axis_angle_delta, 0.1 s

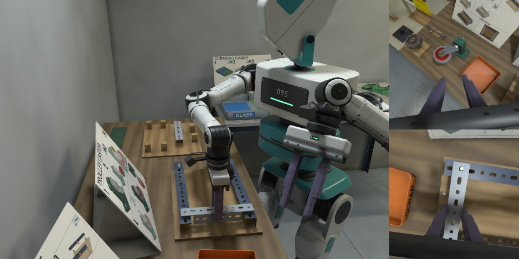R 483 69 63, -1 0 -100, -49 -87 0, 34. L 504 364 270, 48 13 -87, 26 -97 0, 43. Base. Camera 1032 738 728, -52 -75 -41, -82 58 -2

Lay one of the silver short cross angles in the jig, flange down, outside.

right position: 0.0 0.0 -0.2; rotation: 0.26 -0.29 0.92 0.1; gripper: 0.0
left position: 0.0 0.0 0.0
base: 0.0 0.0 0.0
